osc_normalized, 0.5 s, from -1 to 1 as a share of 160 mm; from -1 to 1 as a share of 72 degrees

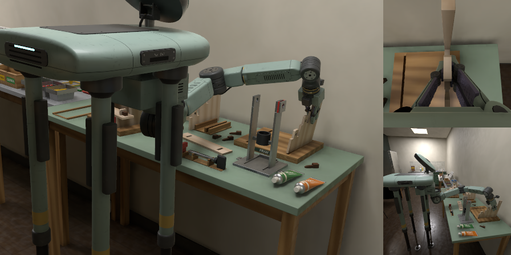R 836 -250 141, 53 8 -85, -1 -100 -10, 8. Base. Camera -752 -865 594, 76 58 -31, 62 -78 6

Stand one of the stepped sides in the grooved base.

[0.006, 0.053, -0.031, -0.065, -0.014, 0.000, 1.00, 0.000, 0.000, 0.000]
